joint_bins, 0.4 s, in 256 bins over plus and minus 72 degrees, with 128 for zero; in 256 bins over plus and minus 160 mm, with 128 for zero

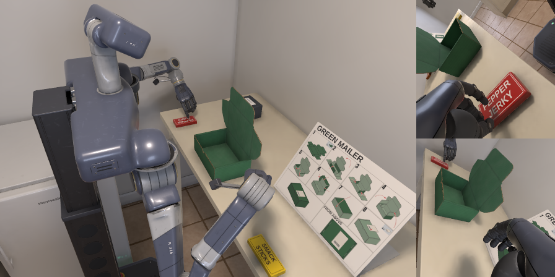R joints 87 50 -60 122 94 -90 -31, 363 -227 176, 13 20 -97, 55 80 24, 72, tips 15 3 124, 21 90 126, 4 90 126, -13 91 121, -27 91 109. L joints 80 78 -90 51 120 -93 -127, 417 510 44, 24 -2 -97, 4 100 -1, 6, tips 17 -47 123, 21 -88 125, 4 -48 124, -13 -64 122, -28 -65 109. Torso joints 624. Base. Camera -25 -803 881, 32 74 -59, 92 -38 2

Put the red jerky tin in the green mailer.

128 128 128 128 128 128 128 191 128 128 128 128 128 128 128 128 128 128 128 128 128 128 128 142 132 128 156 131 133 144 191 128 164 129 128 123 128 128 97 129 128 108 129 127 106 127 128 128 128 128
